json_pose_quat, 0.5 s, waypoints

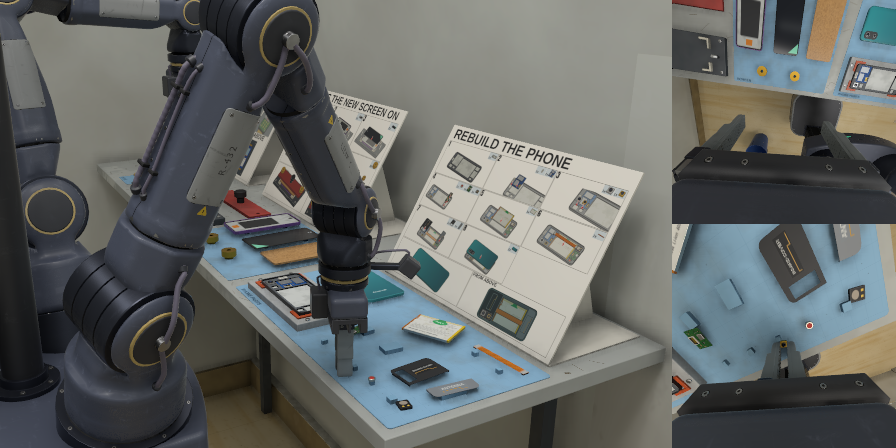R 354 -181 13, 0 0 -100, -43 -90 0, 9. L 356 345 241, 0 0 -100, 0 -100 0, 110. Base. Camera -146 -949 515, 51 80 -31, 85 -53 0
{"right": {"position": [0.354, -0.181, 0.013], "rotation": [0.002, 0.976, -0.219, -0.001], "gripper": 0.009}, "left": {"position": [0.356, 0.345, 0.241], "rotation": [0.000, 1.000, 0.000, -0.001], "gripper": 0.110}, "base": [0.000, 0.000, 0.000]}

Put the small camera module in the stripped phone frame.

{"right": {"position": [0.362, -0.119, 0.044], "rotation": [0.001, 0.985, -0.172, 0.000], "gripper": 0.006}, "left": {"position": [0.355, 0.346, 0.241], "rotation": [0.000, 1.000, 0.000, 0.000]}}
